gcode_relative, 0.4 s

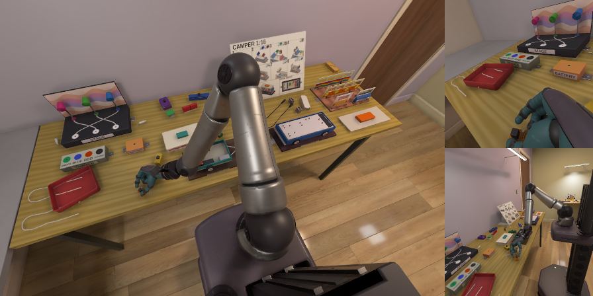R 367 349 39, -33 69 -64, 90 43 0, 13, tips 15 27 124, 15 67 126, 7 44 75, -10 40 66, -21 39 60. Base. Camera 9 132 733, 52 -18 -83, -32 -95 0

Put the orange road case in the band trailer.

G91 G1 X0.0 Y0.0 Z0.0 A0.0 B0.0 C0.0 S0.0
M100 (thumb) 0.0 6.4 0.0
M100 (index) 0.9 -9.4 0.2
